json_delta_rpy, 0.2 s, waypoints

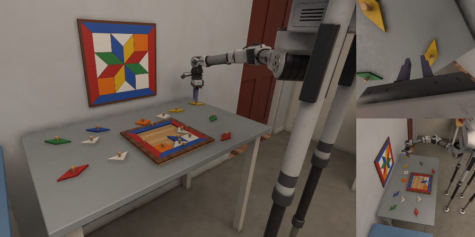R 862 -188 63, -1 1 -100, 86 -52 -1, 26. Base. Camera -56 736 449, 70 -60 -38, -64 -77 3

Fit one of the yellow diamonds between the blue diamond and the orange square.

{"arm": {"position": {"x": 23.8, "y": -30.3, "z": -6.0}, "rotation": {"roll": 0.0, "pitch": -0.6, "yaw": 0.5}}, "base": {"forward": -0.1, "left": 0.0, "turn_left": 0.0}}
